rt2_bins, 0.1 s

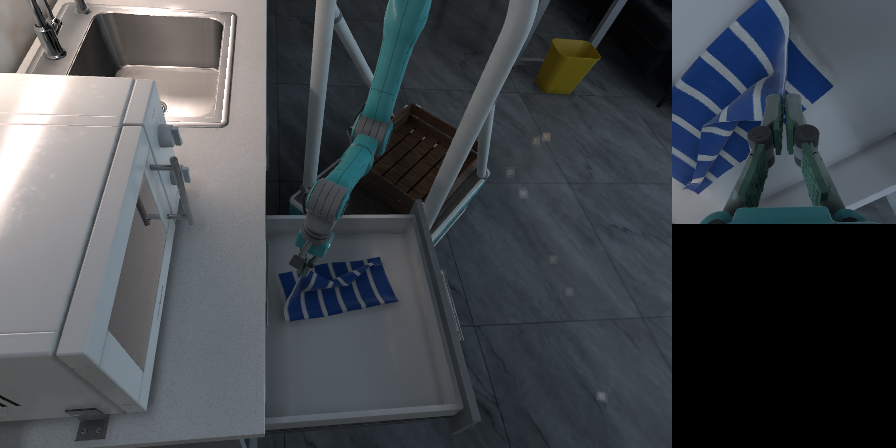R 838 165 730, 21 -2 -98, 27 -96 8, 2. Camera 1255 478 1629, -51 -31 -80, -63 77 11

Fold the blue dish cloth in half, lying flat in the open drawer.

0 128 119 122 127 127 135 255
